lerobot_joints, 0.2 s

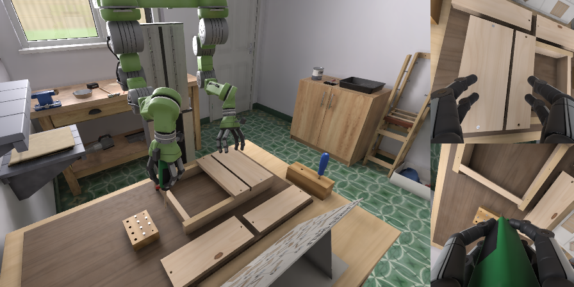R joints 4 -16 77 51 54 -149 22, 486 -257 235, -4 -12 -99, 85 53 -9, 19, tips 20 -16 144, 18 18 146, -18 16 145, -18 -17 145. L joints -13 -62 58 103 31 -86 138, 360 108 156, 41 -20 -89, 12 -95 27, 87, tips 19 51 146, 18 -51 147, -18 -51 147, -18 51 147. Torso joints 832. Base. Camera 1035 -423 700, -72 47 -52, 55 83 -1
{"right_j1.pos": 4.3, "right_j2.pos": -15.8, "right_j3.pos": 76.7, "right_j4.pos": 50.8, "right_j5.pos": 53.6, "right_j6.pos": -149.0, "right_j7.pos": 21.7, "right_grip.pos": 15, "right_thumb_x.pos": 20.3, "right_thumb_y.pos": -16.5, "right_thumb_z.pos": 144.3, "right_index_x.pos": 18.4, "right_index_y.pos": 18.2, "right_index_z.pos": 145.6, "right_middle_x.pos": -18.4, "right_middle_y.pos": 16.5, "right_middle_z.pos": 145.3, "right_ring_x.pos": -18.4, "right_ring_y.pos": -17.0, "right_ring_z.pos": 145.4, "left_j1.pos": -12.9, "left_j2.pos": -62.3, "left_j3.pos": 57.6, "left_j4.pos": 103.4, "left_j5.pos": 31.2, "left_j6.pos": -85.7, "left_j7.pos": 137.6, "left_grip.pos": 69, "left_thumb_x.pos": 18.6, "left_thumb_y.pos": 51.5, "left_thumb_z.pos": 146.4, "left_index_x.pos": 18.4, "left_index_y.pos": -51.5, "left_index_z.pos": 146.9, "left_middle_x.pos": -18.4, "left_middle_y.pos": -51.4, "left_middle_z.pos": 146.9, "left_ring_x.pos": -18.4, "left_ring_y.pos": 50.9, "left_ring_z.pos": 146.6, "t1.pos": 831.9, "forward.pos": 0.0, "left.pos": 0.0, "turn_left.pos": 0.0}

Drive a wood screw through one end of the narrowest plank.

{"right_j1.pos": 12.8, "right_j2.pos": -16.8, "right_j3.pos": 73.4, "right_j4.pos": 54.5, "right_j5.pos": 53.3, "right_j6.pos": -143.9, "right_j7.pos": 16.0, "right_grip.pos": 3, "right_thumb_x.pos": 18.7, "right_thumb_y.pos": 19.6, "right_thumb_z.pos": 120.8, "right_index_x.pos": 18.4, "right_index_y.pos": -34.8, "right_index_z.pos": 102.5, "right_middle_x.pos": -18.4, "right_middle_y.pos": -34.1, "right_middle_z.pos": 103.4, "right_ring_x.pos": -14.4, "right_ring_y.pos": 34.9, "right_ring_z.pos": 103.5, "left_j1.pos": -11.4, "left_j2.pos": -63.8, "left_j3.pos": 56.1, "left_j4.pos": 105.5, "left_j5.pos": 31.0, "left_j6.pos": -82.9, "left_j7.pos": 135.2, "left_grip.pos": 69, "left_thumb_x.pos": 18.6, "left_thumb_y.pos": 51.7, "left_thumb_z.pos": 146.4, "left_index_x.pos": 18.4, "left_index_y.pos": -51.8, "left_index_z.pos": 146.9, "left_middle_x.pos": -18.4, "left_middle_y.pos": -51.7, "left_middle_z.pos": 146.9, "left_ring_x.pos": -18.4, "left_ring_y.pos": 50.9, "left_ring_z.pos": 146.6, "t1.pos": 832.0, "forward.pos": -0.1, "left.pos": -0.1, "turn_left.pos": 0.0}
